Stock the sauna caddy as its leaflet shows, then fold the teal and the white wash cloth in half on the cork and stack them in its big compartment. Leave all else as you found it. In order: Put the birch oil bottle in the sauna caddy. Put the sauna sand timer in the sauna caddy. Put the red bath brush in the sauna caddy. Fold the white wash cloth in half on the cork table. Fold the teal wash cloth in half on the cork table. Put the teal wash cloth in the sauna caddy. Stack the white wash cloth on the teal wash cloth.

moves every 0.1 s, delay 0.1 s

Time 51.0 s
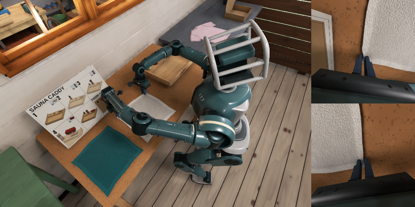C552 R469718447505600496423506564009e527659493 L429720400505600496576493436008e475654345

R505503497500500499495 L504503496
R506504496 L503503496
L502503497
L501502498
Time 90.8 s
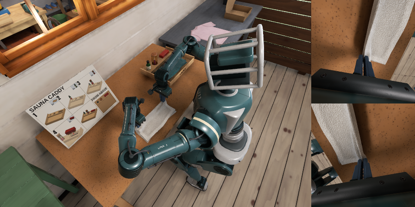C552 R501704418500600499424501565004e546644479 L463706373500600500576500435005e470643298

R516458487501500500500 L516458486
R514450488 L514451487
R511448493e508472493 L511448492e508484496
R510452508500499500500e515477502 L511452506500499500500e504476509
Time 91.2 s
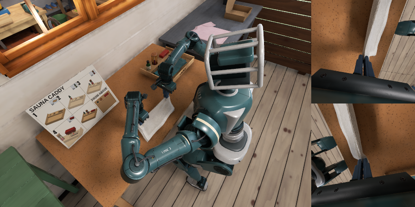C552 R507686413500600500424500565004e548633476 L469688368500600500576500435005e474639294

R512459523500498500500e522485512 L515459520500498500500e499471522
R516476538500497500500e528497524 L521476534499497500500e496470533
R519492547500496500500e534507532 L525492542499496500500e495470541
R521500552500496499500e538512534 L528500547500496500500e496473546
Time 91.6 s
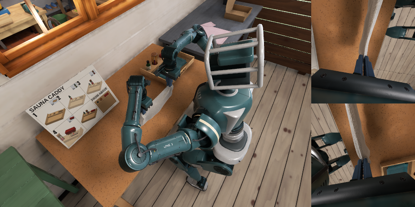C552 R513671424499600500422500563004e560631486 L476673379500600500578500437005e473626307

R522501553500496499500 L528501548500496500500e498476548
R522500552501496500500 L528501548501496500500e501478551
R522500552501496500500e547506521 L528502548501495500500e504481551
R521500552501496500500e547505517 L528502547500495501500e507484552
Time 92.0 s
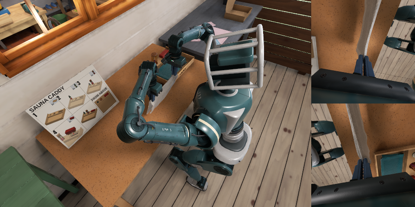C552 R523671447500600499418500558004e579636498 L489673399500600500581500442005e473616328

R522500552501496500500e545511515 L528501547500496501500e511486553
R522501553501496500500e542513512 L528501548501496500500e514489552
R521501552500496499500e542508507 L527501548501495500500e517493551
R521500552501496499500e539507504 L528501548500495500500e520496551
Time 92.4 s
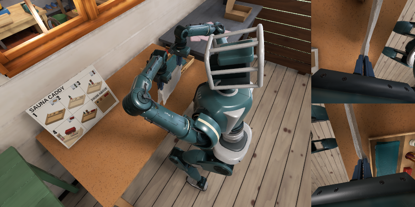C552 R532672470500600499415500553004e598640502 L501673420500600500585500447005e479611351

R522499551501496500500e534511503 L528501548500496500500e522499549
R521500551501496500500e530513502 L527502547501496500500e524501547
R520500548501496500500e524511500 L525502545501496500500e525504543
R515500537501497500500 L519501535501497500500
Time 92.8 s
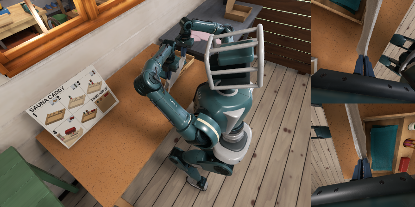C552 R542672492500600499412500548004e612645503 L514673440500600500588500452005e490612372

R510500524501498500500 L512501522
R504499512 L505500510
L500500503500499500500
R500500500
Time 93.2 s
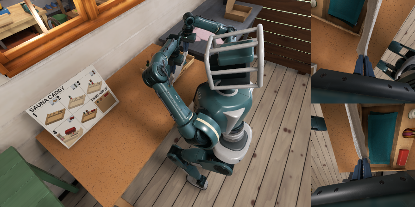C552 R545671501500600500411500546004e614647503 L519673448500600500589500454005e494613377

hold
hold
B504498491
B512493475
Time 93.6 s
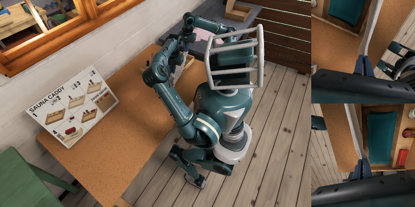C552 R546671501500600500411500546004e615647503 L519673448500600500589500454005e493613378

B520488458
B524486448
B523486450
L500500499 B517490462
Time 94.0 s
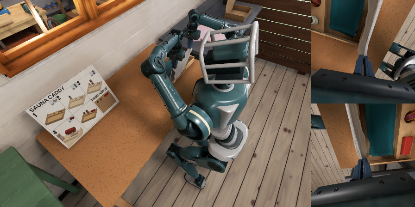C552 R558672513500600500418500557004e628647507 L525674465500600500582500443005e490613400

B508495481
hold
hold
hold
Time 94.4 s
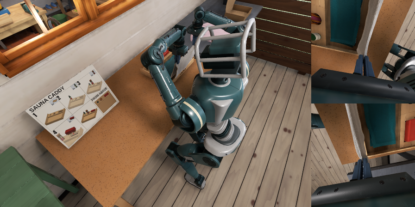C552 R564671517500600500421500561004e632647507 L528674471500600500579500439005e490613405

hold
R501500501500500500500
hold
hold
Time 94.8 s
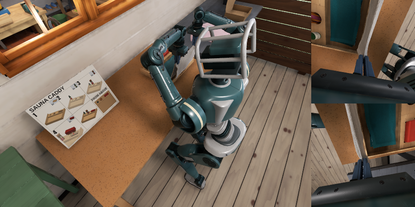C552 R564671517500600500421500561004e632647507 L528674470500600500579500439005e490613405

R500500500 L500500500
R499500501 L499500501
R494500505 L493500504
R488500509 L488500508
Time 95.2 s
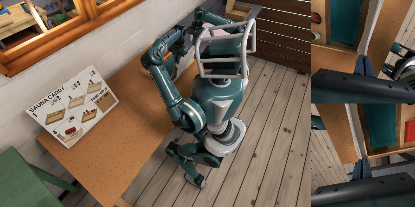C552 R563671518500600500421500561004e631647508 L527674471500600500579500439005e490614405

R486500511 L485500510
R488500510 L487500510
R493500506 L492500506
hold
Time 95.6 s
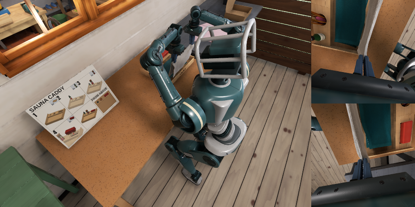C552 R558671522500600500421500561004e626646509 L522674475501600500580499439005e489616407

R500500501
hold
hold
R500500500
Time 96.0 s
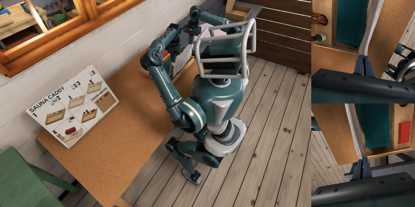C552 R558672522500600500421500561004e626646509 L522674475500600500580500439005e489616407

hold
R500502500 L500502499
R501509500 L500509500
R498516502 L497516502e499504503
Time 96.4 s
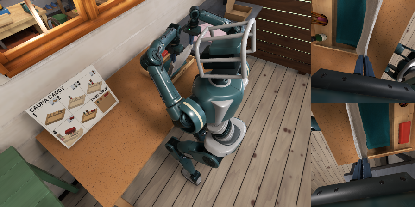C552 R558672522500600500421500561004e626646509 L522674475500600500580500439005e489617407

R491521508 L490521507e497508505
R484522513 L483522513e496513508
R479520517 L478520517e496515510
R477519518 L476518518
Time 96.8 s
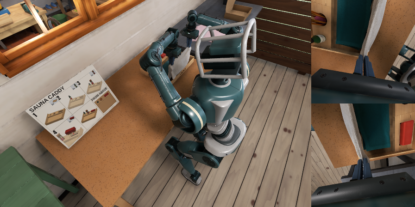C552 R553681526500600500421500561004e622648510 L517683479500600500580499439005e488621410

R476521518 L476520518
R477525518 L476524518
R478527518 L477527518
R479527517 L478528517501501501500
